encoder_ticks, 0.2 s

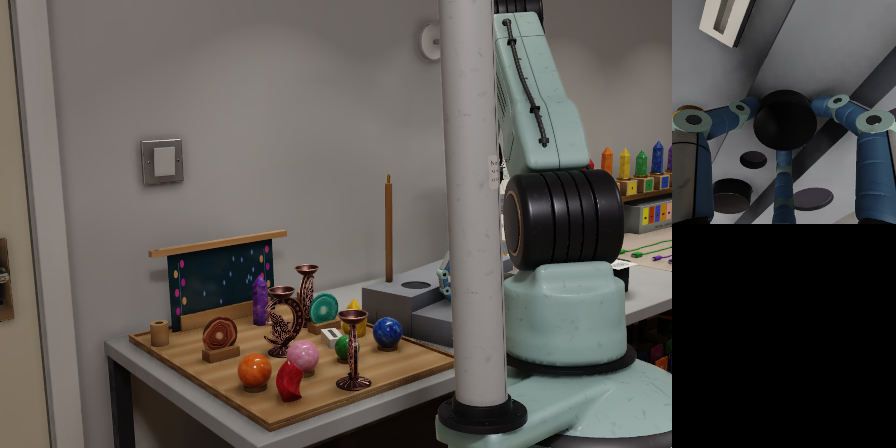R joints 38 37 101 9 38 -58, 412 -306 68, 4 4 -100, 97 23 5, 55, tips 0 -34 147, 31 19 146, -31 18 146. Torso joints 319. Base. Camera -537 757 469, 78 -60 -18, -62 -79 -2
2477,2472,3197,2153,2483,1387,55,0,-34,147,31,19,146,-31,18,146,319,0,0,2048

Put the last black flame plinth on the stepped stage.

2477,2472,3197,2153,2483,1388,61,0,-38,147,34,21,146,-35,20,146,319,0,0,2048
